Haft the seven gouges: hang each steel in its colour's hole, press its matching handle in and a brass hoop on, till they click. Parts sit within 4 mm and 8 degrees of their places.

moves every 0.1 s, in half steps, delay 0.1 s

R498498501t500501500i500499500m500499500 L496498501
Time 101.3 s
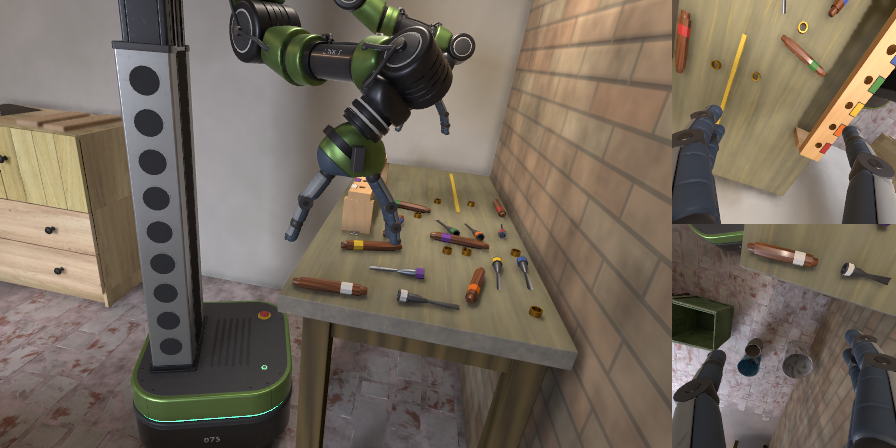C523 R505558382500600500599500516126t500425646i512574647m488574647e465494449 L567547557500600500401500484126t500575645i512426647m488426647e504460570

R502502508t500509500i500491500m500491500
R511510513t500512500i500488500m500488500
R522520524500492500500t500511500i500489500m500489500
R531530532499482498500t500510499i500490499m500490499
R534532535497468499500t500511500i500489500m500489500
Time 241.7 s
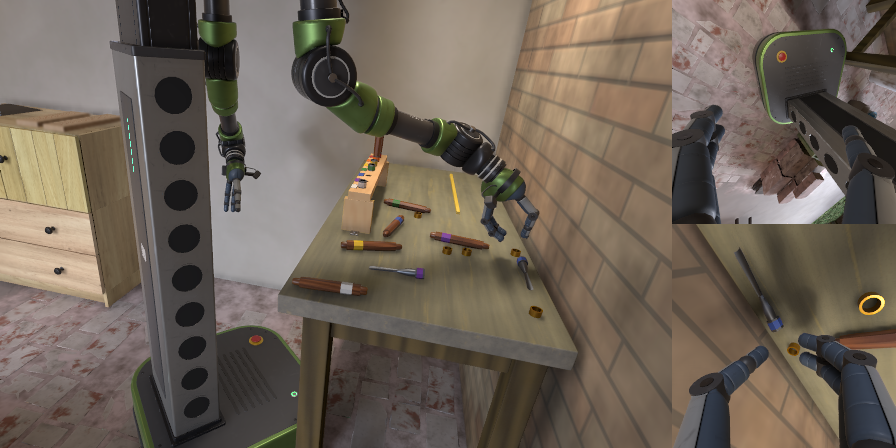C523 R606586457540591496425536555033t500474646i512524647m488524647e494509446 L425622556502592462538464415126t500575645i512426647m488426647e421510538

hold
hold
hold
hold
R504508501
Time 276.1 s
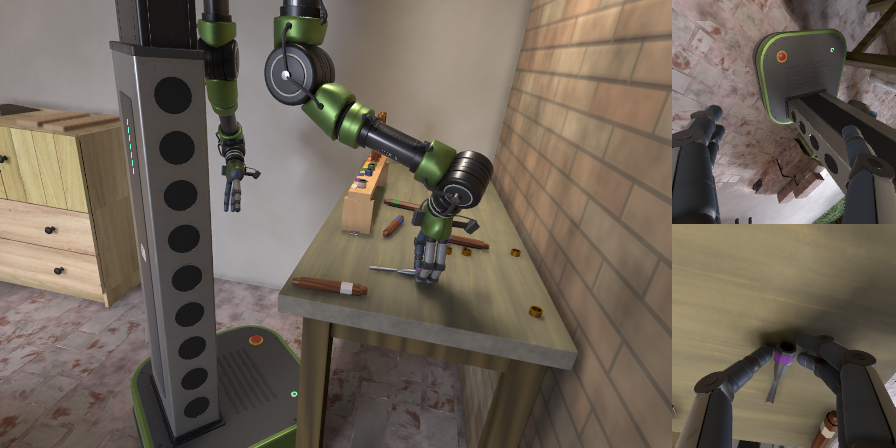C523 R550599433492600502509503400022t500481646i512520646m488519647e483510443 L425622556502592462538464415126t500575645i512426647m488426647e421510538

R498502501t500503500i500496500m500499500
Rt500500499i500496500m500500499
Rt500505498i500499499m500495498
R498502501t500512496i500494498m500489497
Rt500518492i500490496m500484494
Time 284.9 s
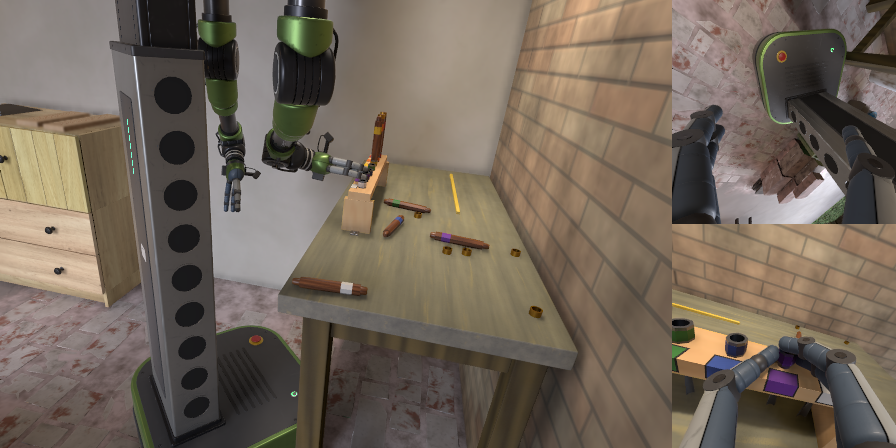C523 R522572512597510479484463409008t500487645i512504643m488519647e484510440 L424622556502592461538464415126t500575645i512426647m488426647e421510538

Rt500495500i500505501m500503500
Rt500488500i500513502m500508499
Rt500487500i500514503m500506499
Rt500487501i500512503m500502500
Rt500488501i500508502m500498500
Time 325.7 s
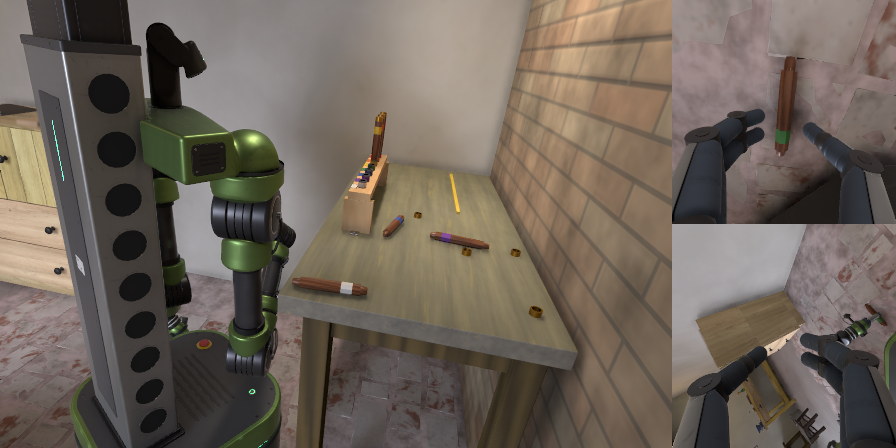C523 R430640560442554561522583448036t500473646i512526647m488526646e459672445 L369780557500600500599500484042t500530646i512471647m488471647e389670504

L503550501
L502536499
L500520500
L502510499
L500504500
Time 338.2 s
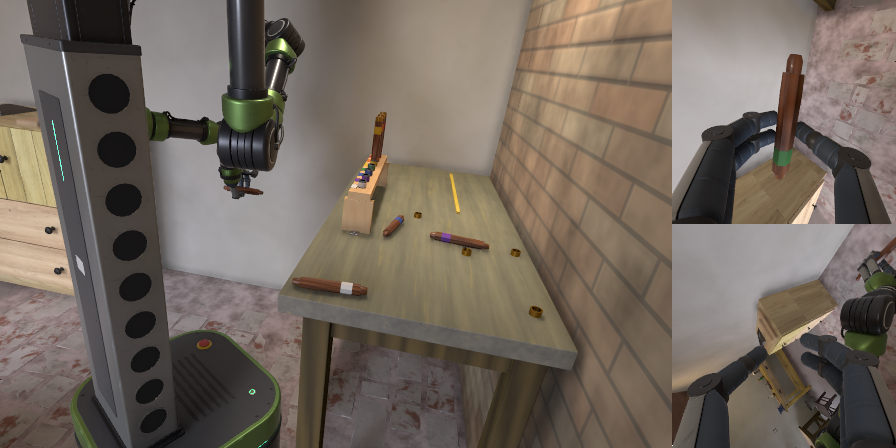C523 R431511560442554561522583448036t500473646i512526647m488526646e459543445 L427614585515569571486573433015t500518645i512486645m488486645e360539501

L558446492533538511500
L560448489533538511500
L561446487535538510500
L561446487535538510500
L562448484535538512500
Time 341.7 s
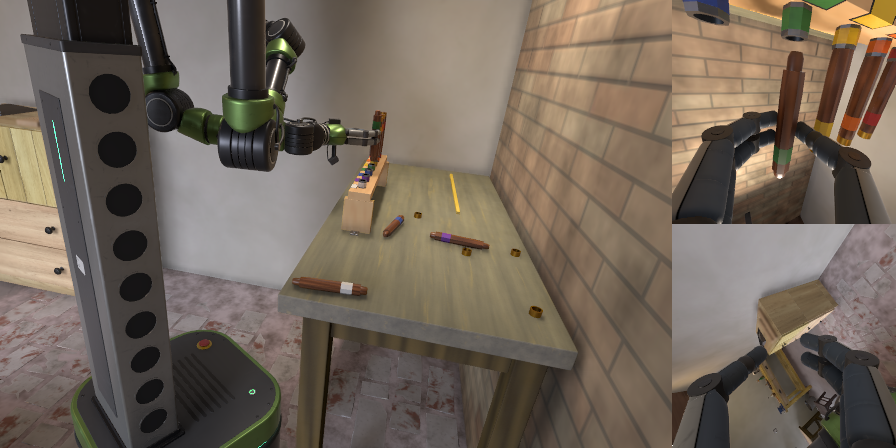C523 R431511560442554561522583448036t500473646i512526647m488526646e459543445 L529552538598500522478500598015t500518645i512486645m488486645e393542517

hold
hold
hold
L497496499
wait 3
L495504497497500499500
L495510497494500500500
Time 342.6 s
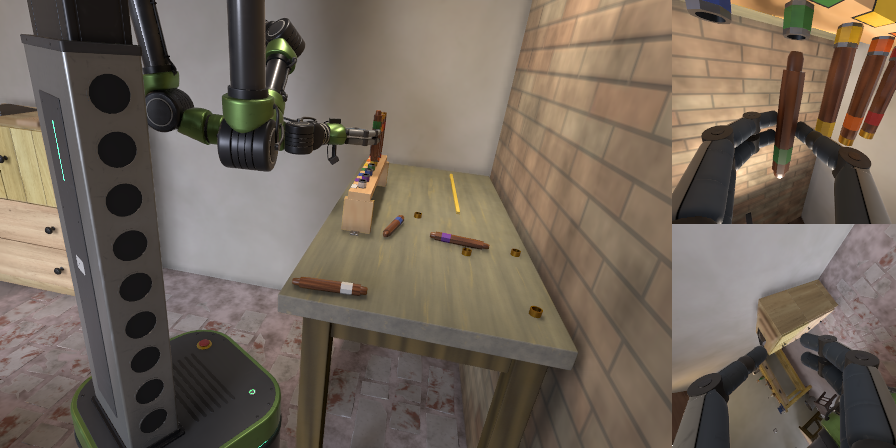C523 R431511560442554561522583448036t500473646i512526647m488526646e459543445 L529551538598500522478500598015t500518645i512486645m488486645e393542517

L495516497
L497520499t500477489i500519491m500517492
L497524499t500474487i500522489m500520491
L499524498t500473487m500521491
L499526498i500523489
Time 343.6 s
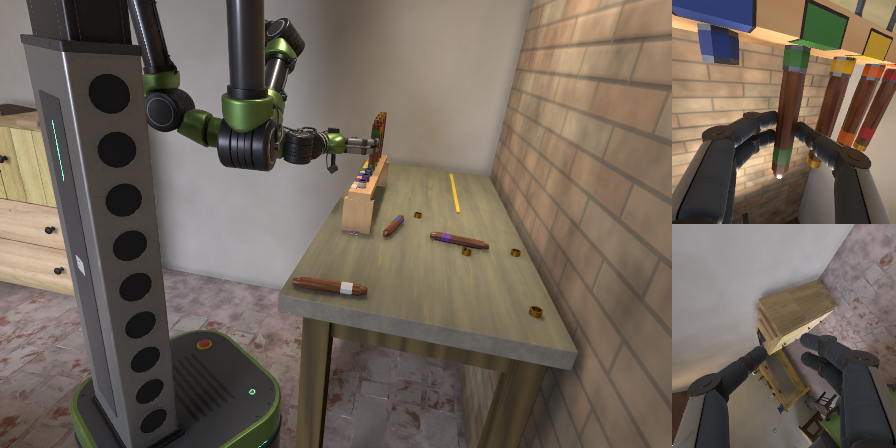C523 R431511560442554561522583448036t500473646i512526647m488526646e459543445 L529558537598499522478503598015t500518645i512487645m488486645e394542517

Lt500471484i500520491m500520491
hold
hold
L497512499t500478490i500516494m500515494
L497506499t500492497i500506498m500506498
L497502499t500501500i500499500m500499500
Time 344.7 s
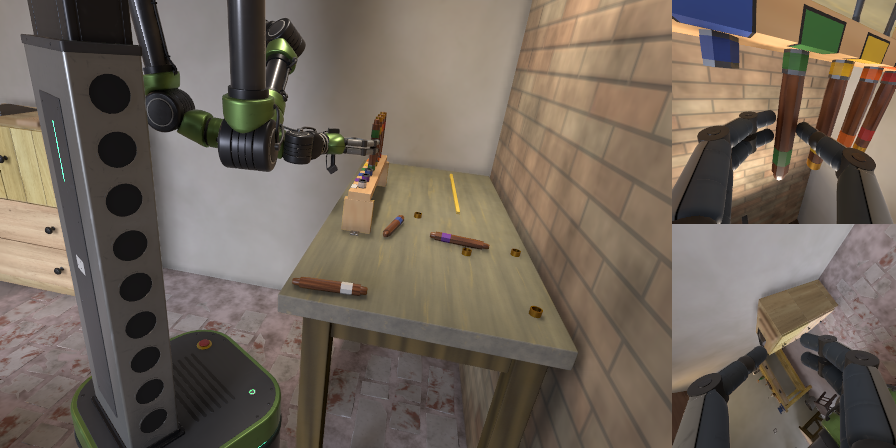C523 R431511560442554561522583448036t500473646i512526647m488526646e459543445 L529558537598501522478503598024t500523645i512482646m488481645e394542517

L460494494500498500500
L442496495501498502500m500497501
L421512510499494504500i500498500
L409532529501492508500
L403548544502488512500i500499500
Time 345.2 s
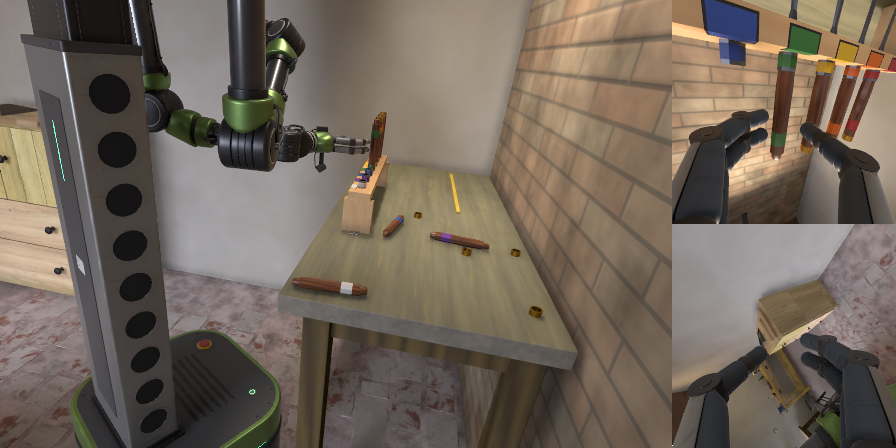C523 R431511560442553561522583448036t500473646i512526647m488526646e459543445 L519558537597502524476503597035t500527646i512475646m488475647e386543518

L401558553502488514500
L403562556500486515500
L403564558500486515500
L405564558500486515500
L406564560500486515500
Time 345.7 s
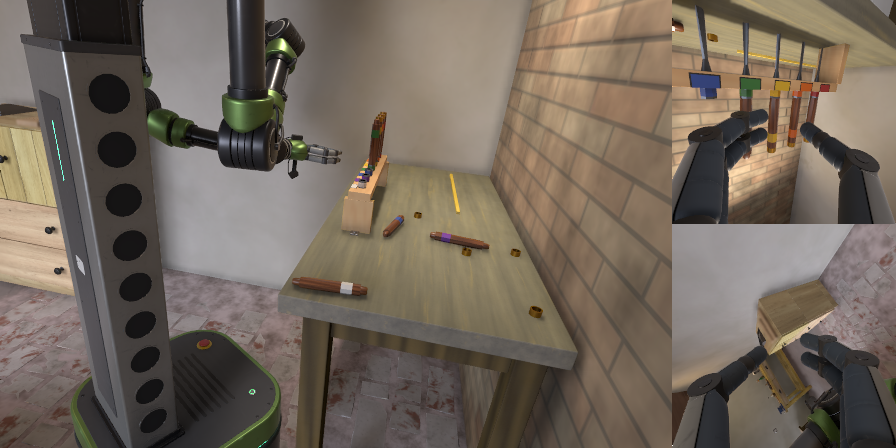C523 R431511560442554561522583448036t500473646i512526647m488526646e459543445 L502569547595510531469500595036t500527646i512474646m488475647e371543520

L411560556502488514500
L418556551501490510500
L435546540
L452534528
L472520517501498502500
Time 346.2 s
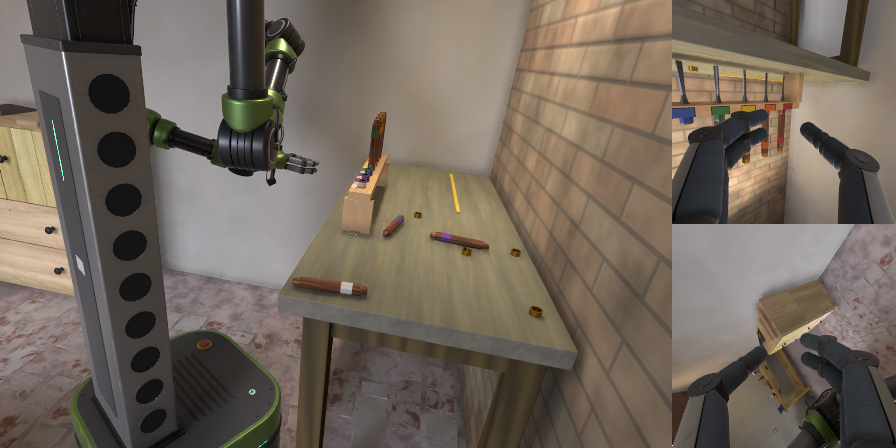C523 R431511560442554561522583448036t500473646i512526647m488526646e459543445 L483582559591518538462496593036t500527646i512474646m488475647e360541518

hold
R497498497
hold
L499498498
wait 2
R499498498
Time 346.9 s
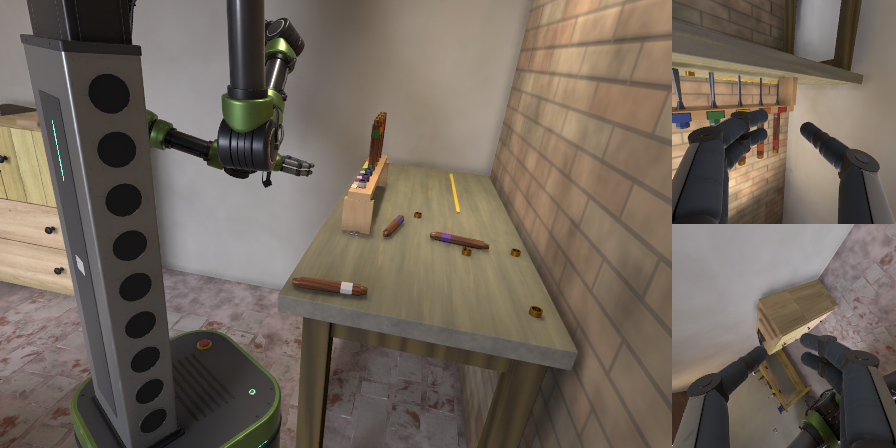C523 R430511560442554561522583448036t500473646i512526647m488526646e459543445 L481584560590519538462496592036t500527646i512474646m488475647e358541518

hold
R499496498 L501500497
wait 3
L499496498
R499488498e499490498 L499488498e500488500
R499472498e499472498 L499472498e500472500
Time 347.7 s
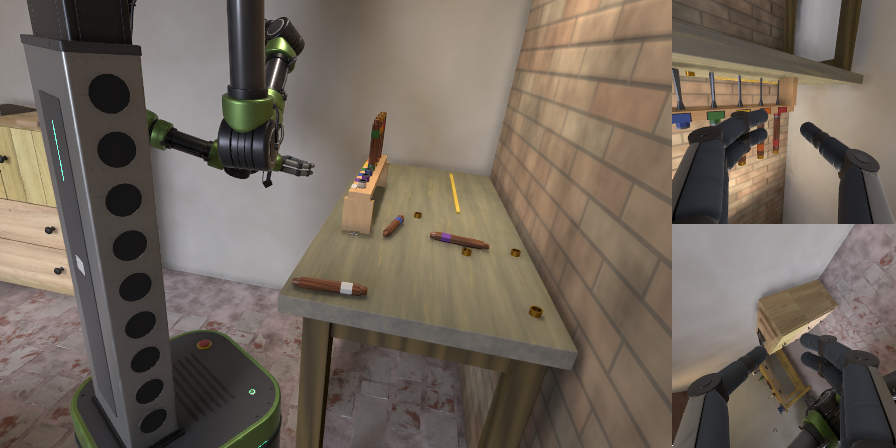C523 R430510560442554561522583448036t500473646i512526647m488526646e459543445 L481584560590519538462496592036t500527646i512474646m488475647e358541518

R499452498e500456500 L499452498e500456500
R499440496e501446504 L499438498e498446501
R497434497e500444506 L499432498e496442499
R497436497e501444504 L497436499e498442501
R497448499e499444496 L497450499e502444499
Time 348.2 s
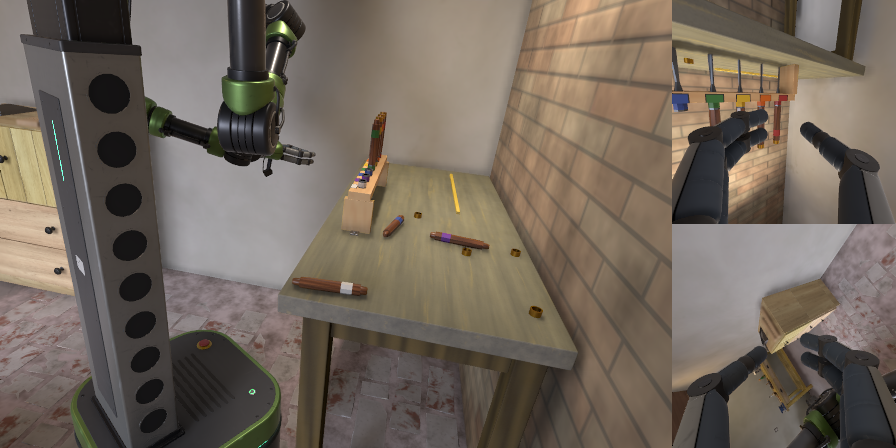C523 R430500560442554561522583448036t500473646i512526647m488526646e459535446 L481574560590519538462496592036t500527646i512474646m488475647e358533518

R499468498e499458492 Le504458501
L499486498
hold
hold
hold
R503506495501498491500
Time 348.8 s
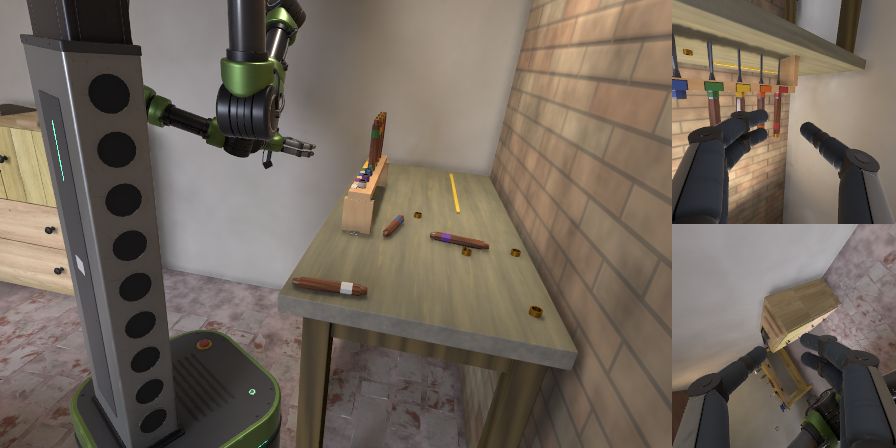C523 R430495560442554561522583448036t500473646i512526647m488526646e459528445 L481569560590519538462496592036t500527646i512474646m488475647e358525518

R508514491503496484500
R515526487504494472500
R520534485506492465500
R526540483507490456500
R532544481508490453500
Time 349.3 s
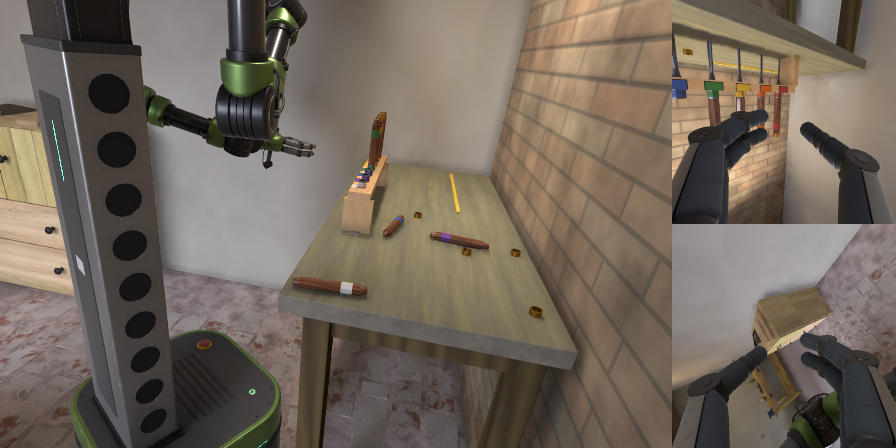C523 R433499558447559561533580450036t500473646i512526647m488526646e459528444 L481569560590519538462496592036t500527646i512474646m488475647e358525518

R534546481508488451500
R536546480508488451500
R536546480508488451500
R538546482508488451500
R538546482508486451500
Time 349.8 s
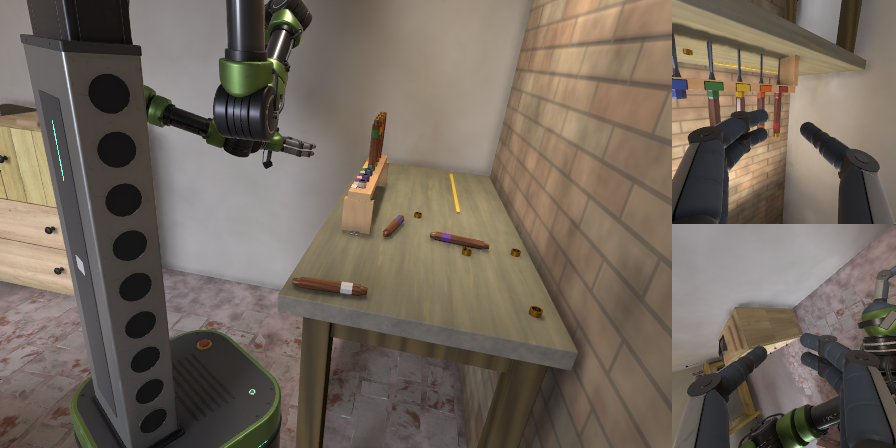C523 R440508555464570561561568458036t500473646i512526647m488526646e459528442 L481569560590519538462496592036t500527646i512474646m488475647e358525518

R540546481508486451500
R540548481508484451500
R541548478505484450500
R541548478505484450500
R541546478503482451500
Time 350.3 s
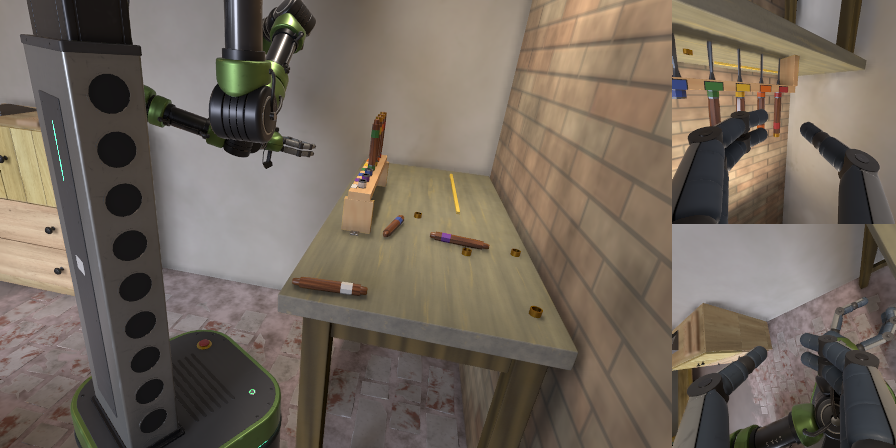C523 R448518552482576563584545469036t500473646i512526647m488526646e458528439 L481569560590519538462496592036t500527646i512474646m488475647e358525518

R541546478504482453500
R543546478504480453500
R545544477504480453500
R547542477504480453500
R549540476502478453500
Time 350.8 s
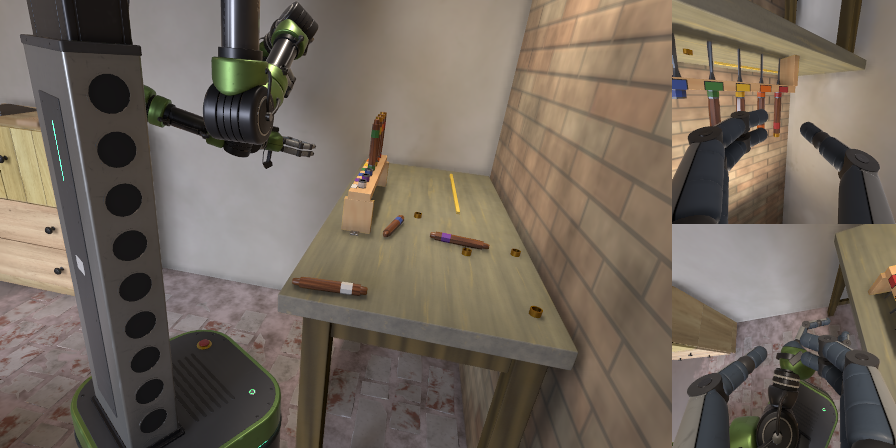C523 R458528548500577564597516481036t500473646i512526647m488526646e457528434 L481569560590519538462496592036t500527646i512474646m488475647e358525518

R549540476500478454500
R552538477501476456500
R551538475499476456500
R552538473499474456500
R552536473497474457500
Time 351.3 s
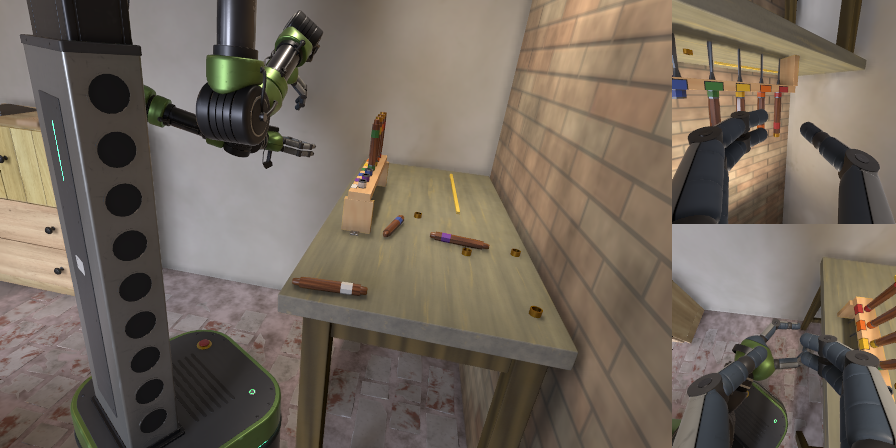C523 R468536544513574566599485497036t500473646i512526647m488526646e455527431 L481569560590519538462496592036t500527646i512474646m488475647e358525518

R552536471497472457500
R554536470495472458500
R555536468495472458500
R555534468493470458500
R557532467491470459500
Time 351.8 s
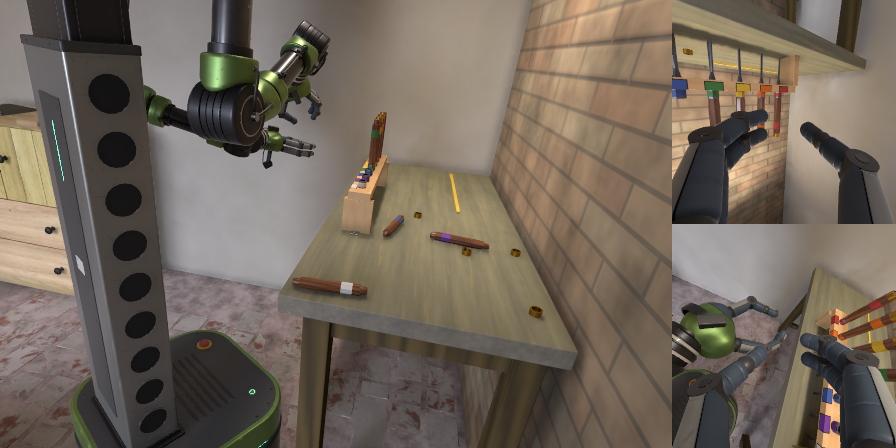C523 R478542539521570568590460514036t500473646i512526647m488526646e453527428 L481569560590519538462496592036t500527646i512474646m488475647e358525518

R557528469492468461500
R559526467490468461500
R561526466488468464500
R562524465487466464500
R564522463487466464500
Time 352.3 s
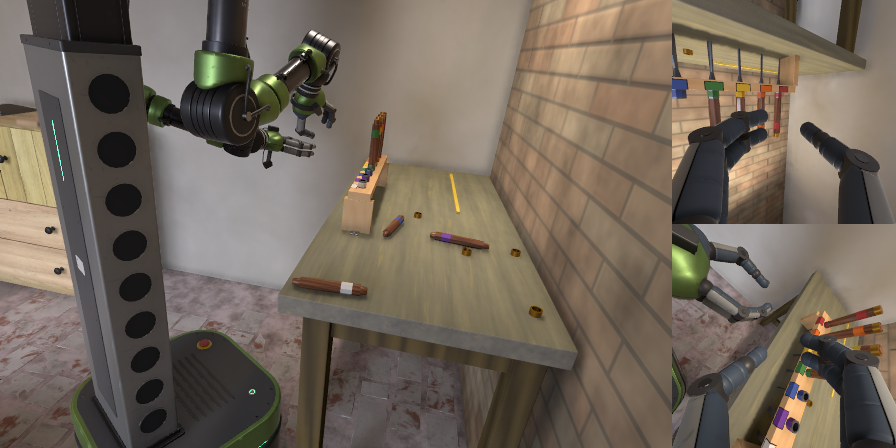C523 R491549532525567570568437536036t500473646i512526647m488526646e451526427 L481569560590519538462496592036t500527646i512474646m488475647e358525518

R566518462485466465500
R567518460483466466500
R571518459481466466500
R575518457480466469500
R579520458478466469500
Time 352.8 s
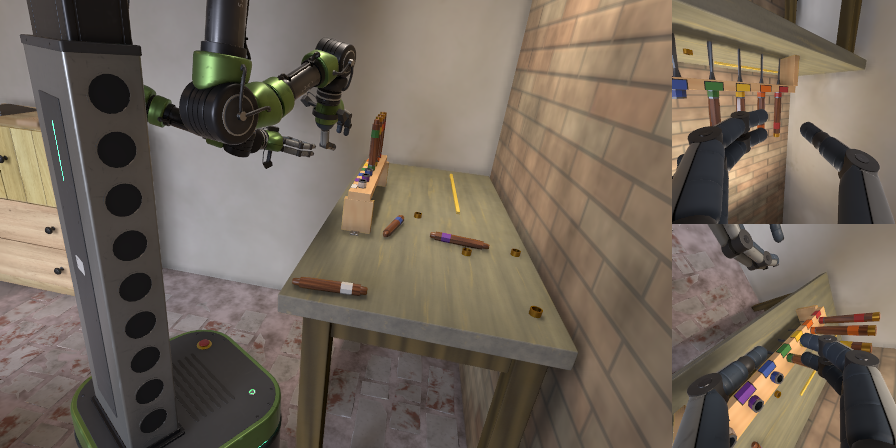C523 R505553525524568569541428557036t500473646i512526647m488526646e450527430 L481569560590519538462496592036t500527646i512474646m488475647e358525518

R581522459476466472500
R586524460474464472500
R590524461475464474500
R597526461474464477500
R601528461474464477500
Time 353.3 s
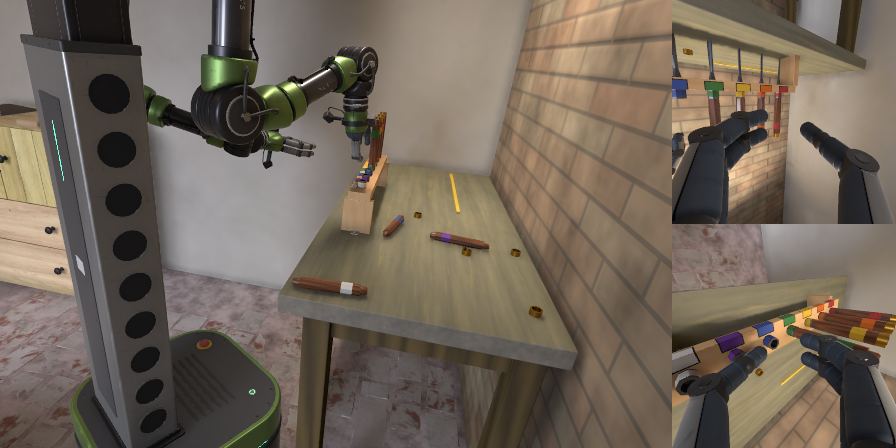C523 R521558517521574564511433574036t500473646i512526647m488526646e452527436 L481569560590519538462496592036t500527646i512474646m488475647e358525518

R605528462472464478500
R608526463472464478500
R605524462471464480500
R599524462469464483500
R586524462470462486500
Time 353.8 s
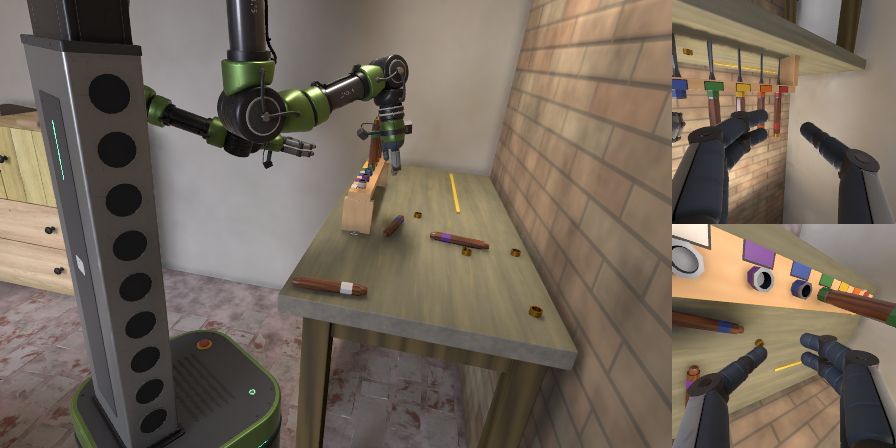C523 R543564510518582554482448584036t500473646i512526647m488526646e462528444 L481569560590519538462496592036t500527646i512474646m488475647e358525518

R574524464469462489500
R556524465470462491500
R541526470470462491500
R526530475468462493500
R513532481469460495500
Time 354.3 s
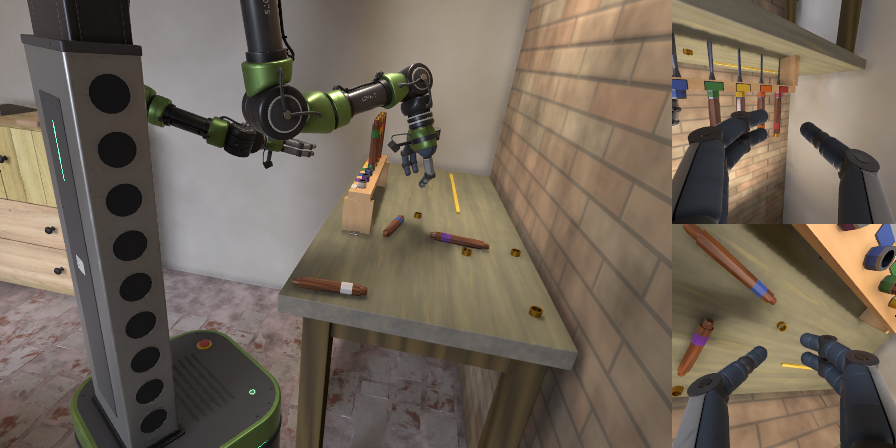C523 R557569503512591540456468584036t500473646i512526647m488526646e471527449 L481569560590519538462496592036t500527646i512474646m488475647e358525518

R500534487470460497500
R487536492472458498500
R474538498472458498500
R465540501472458498500
R458540501473458500500
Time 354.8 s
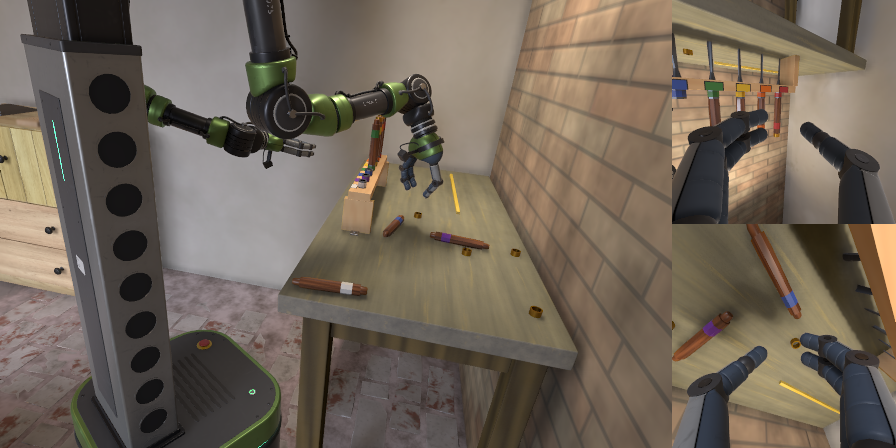C523 R558576500505597525435484575036t500473646i512526647m488526646e472527451 L481569560590519538462496592036t500527646i512474646m488475647e358525518

R456544501473456500500
R458548501475458500500
R462552500477460499500
R470552499481468500500
R479544498487478500500
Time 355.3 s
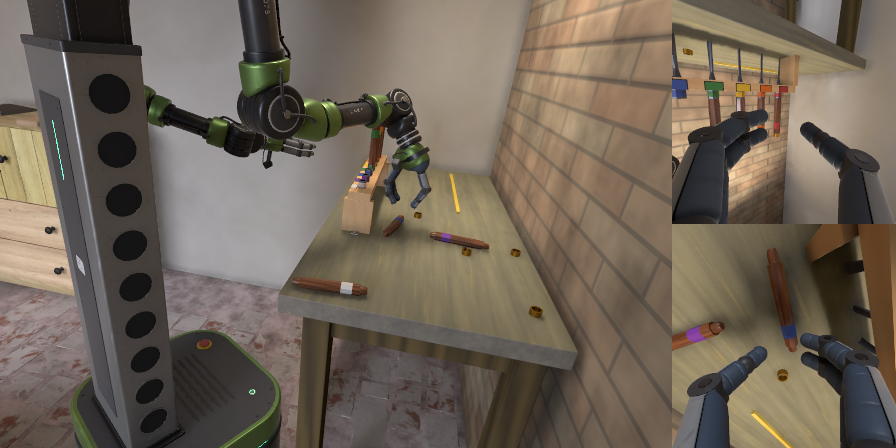C523 R550585500501600507416496554036t500473646i512526647m488526646e468527450 L481569560590519539462496592036t500527646i512474646m488475647e358525518

R489530497
hold
hold
hold
hold
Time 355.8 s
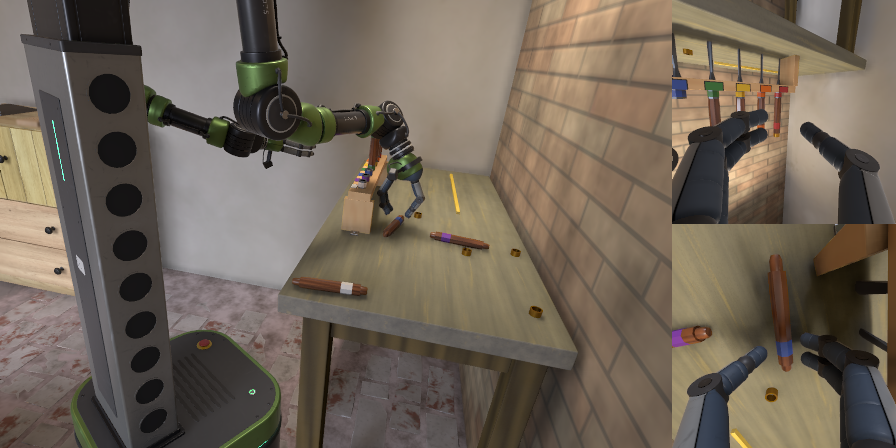C523 R547592499500600500410500544036t500473646i512526647m488526646e467527449 L481569560590519538462496592036t500527646i512474646m488475647e358525518

R498508501
R500520500
R501532502
R501538502500500500500
R500536500
R499530498
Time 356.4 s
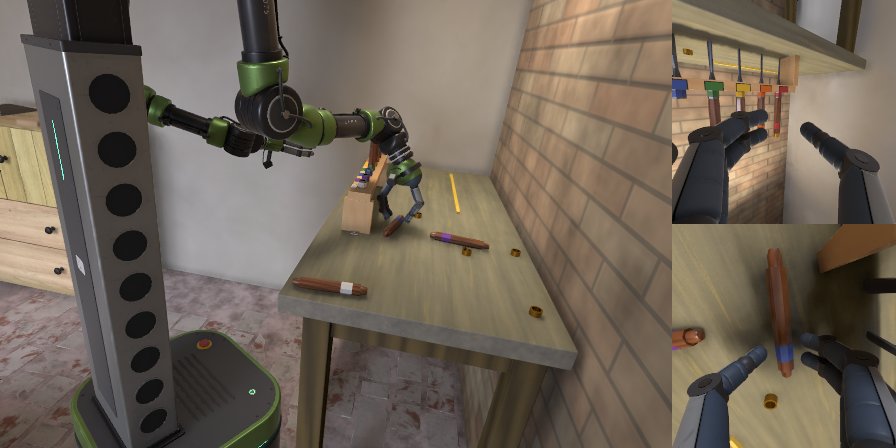C523 R547596499500600500410500544036t500473646i512526647m488526646e468527450 L481569560590519538462496592036t500527646i512474646m488475647e358525518

hold
R497508499
hold
Rt500508500i500491500m500492500
Rt500506499i500496499m500497499
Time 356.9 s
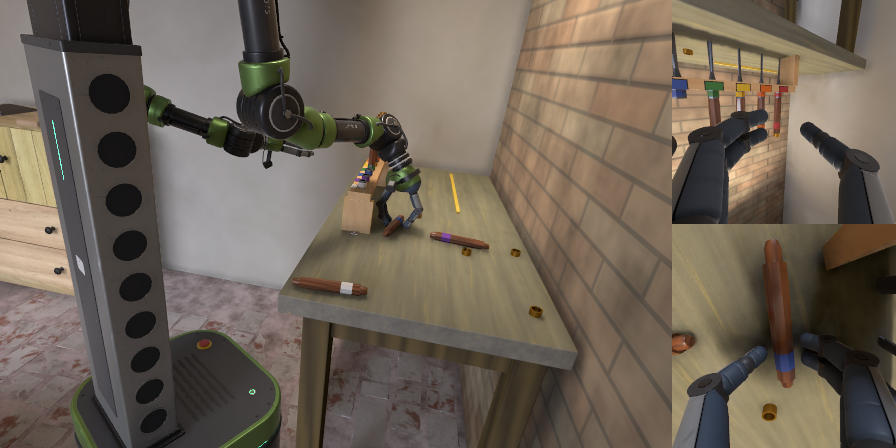C523 R547600499500600500410500544036t500473645i512526647m488526646e468527451 L481569560590519538462496592036t500527646i512474646m488475647e358525518

Rt500517494i500486496m500487496
Rt500527487i500478492m500479492
Rt500527486i500478491m500478492
Rt500523489i500480492
Ri500480492
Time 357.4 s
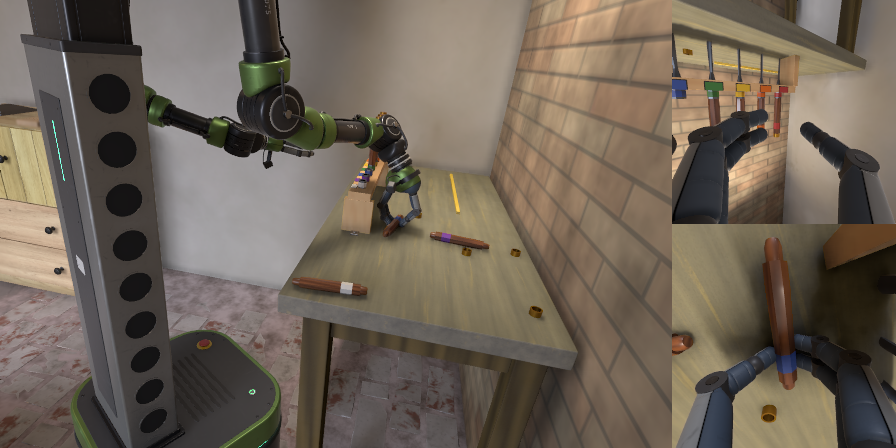C523 R547600500500600500410500544015t500485642i512517645m488517644e468527451 L481569560590519539462496592036t500527646i512474646m488475647e358525518

Rt500522490m500480492
Ri500479492
hold
R499496498
R499484498
R502468499
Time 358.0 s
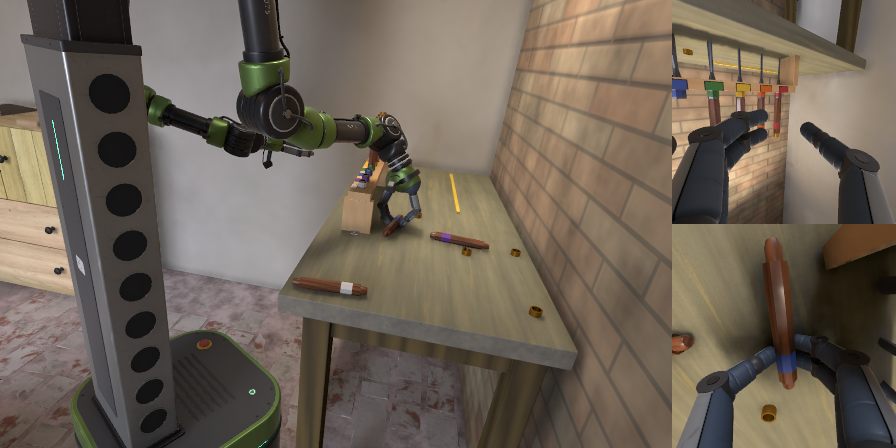C523 R547600499500600500410500544015t500485642i512517645m488517645e468527451 L481569560590519538462496592036t500527646i512474646m488475647e358525518

R514440498505502496500
R530420497510504491500
R554404491517508482500
R572400488523512474500
R573402485528514468500
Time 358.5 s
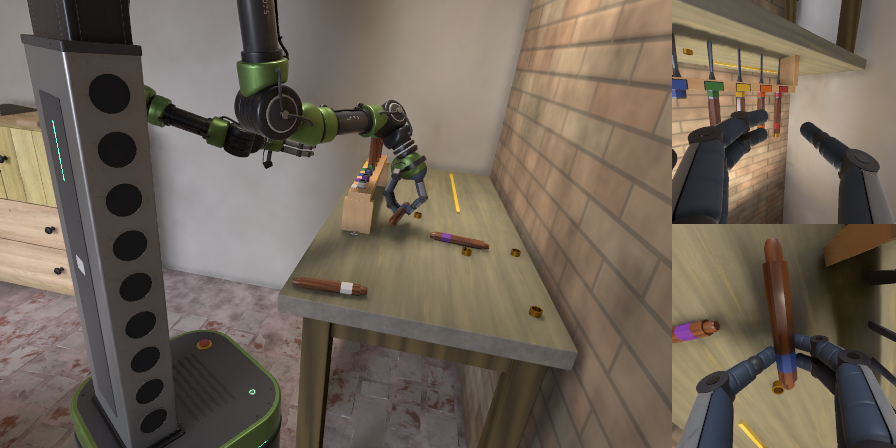C523 R551589499504600504411502545015t500485642i512517645m488517645e467527449 L481569560590519538462496592036t500527646i512474646m488475647e358525518

R560406485529514466500
R525412492533512466500
R487420504536510468500
R450428516538506469500
R426434524539504471500
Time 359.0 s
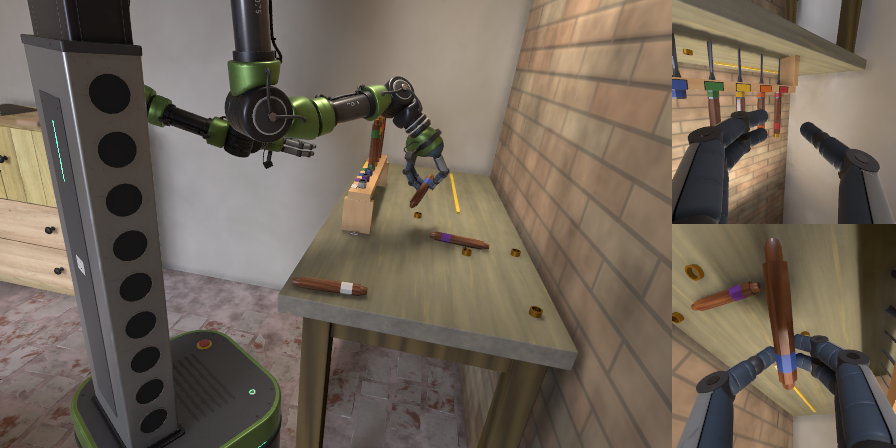C523 R561571498526594524417510554015t500485642i512517645m488517645e462528444 L481569560590519538462496592036t500527646i512474646m488475647e358525518

R420440526541502472500
R424444524541502472500
R434448523543502471500
R442450523541502470500
R448452523541502470500
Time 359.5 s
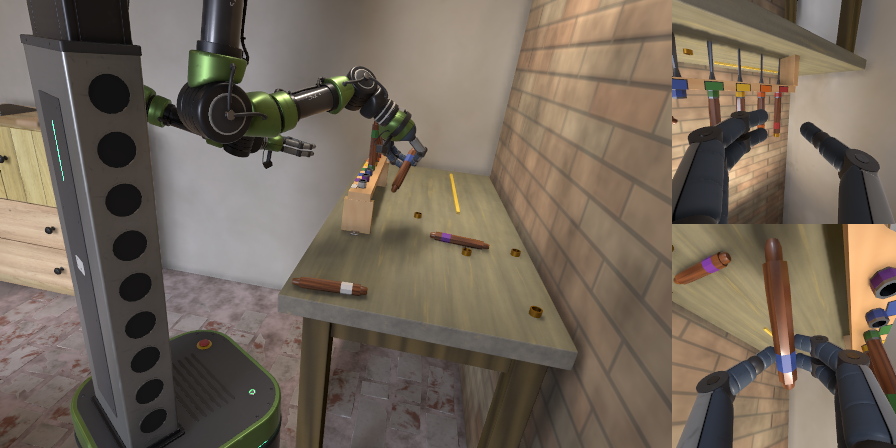C523 R548558503545577546420510559015t500485642i512517645m488517645e446526430 L481569560590519538462496592036t500527646i512474646m488475647e358525518

R452454522541502472500
R455456523543502471500
R455460525543502471500
R457466529543500471500
R459472530543500471500
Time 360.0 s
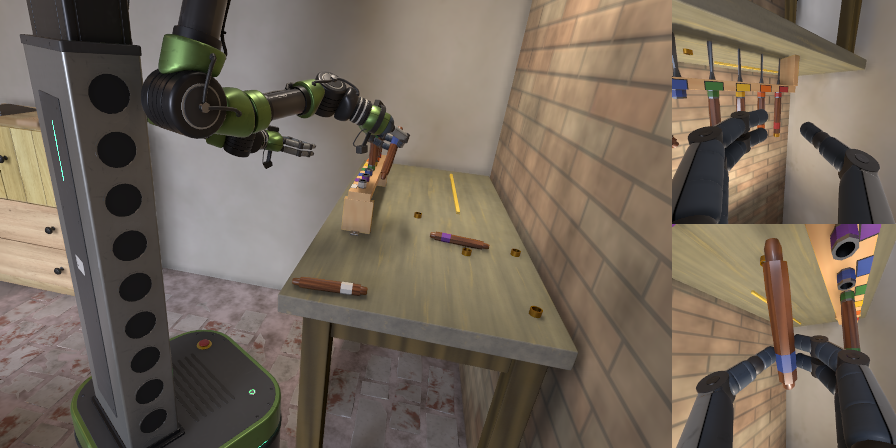C523 R539549508558550564423508564015t500485642i512517645m488517645e439522417 L481569560590519538462496592036t500527646i512474646m488475647e358525518

R461478536543500471500
R463480541543502471500t500521490i500479490
R462488552544502473500
R462494558541502476500
R466506551534502481500
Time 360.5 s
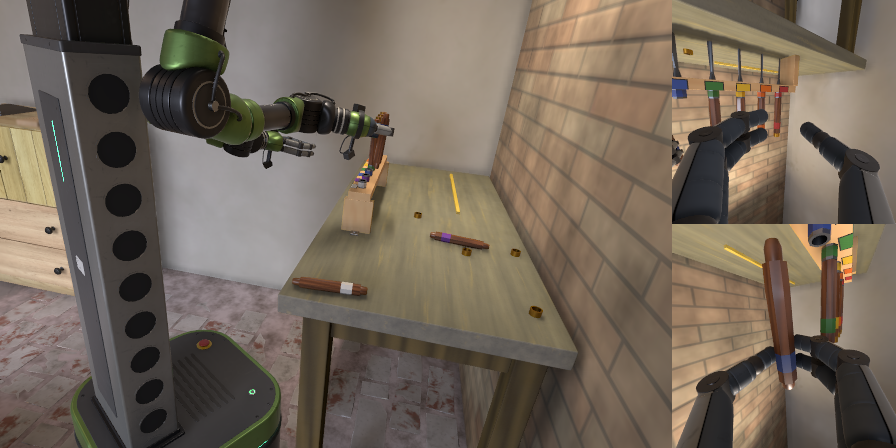C523 R531544516566519573425504566015t500485642i512516645m488517645e443521411 L481569560590519538462496592036t500527646i512474646m488475647e358525518

R474514538523500486500
R484512522
hold
hold
R497500499502500499500
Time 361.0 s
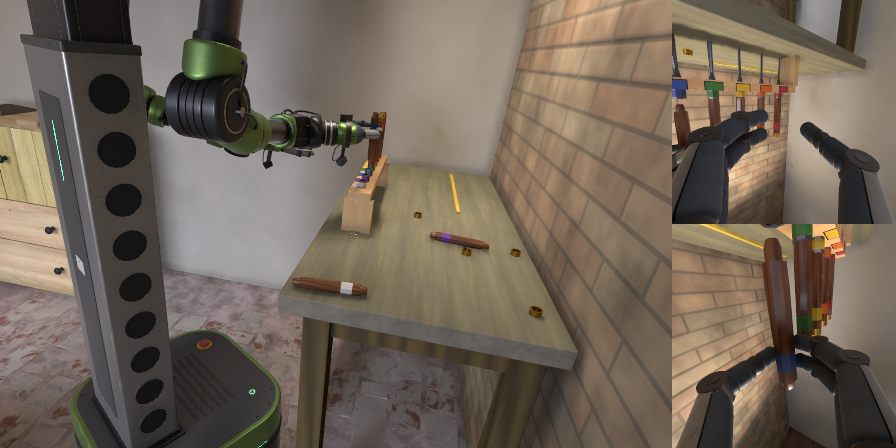C523 R527545523567501574426500567015t500485642i512516645m488517645e450523415 L481569560590519538462496592036t500527646i512474646m488475647e358525518

R499500498
hold
hold
hold
R499506498501500502500
R499512498
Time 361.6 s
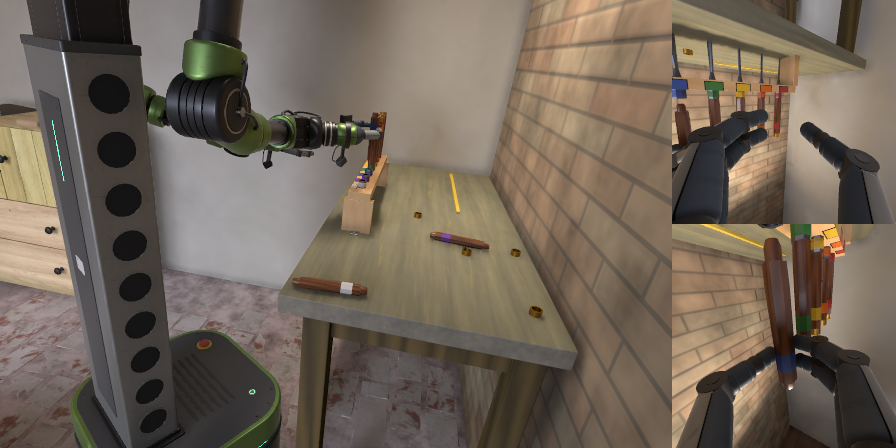C523 R527545523567500574426500567015t500485642i512516645m488517645e450523415 L481569560590519538462496592036t500527646i512474646m488475647e358525518

R501518497499500504500
R499520498
R499524498
R497526499500500500500
R497526499
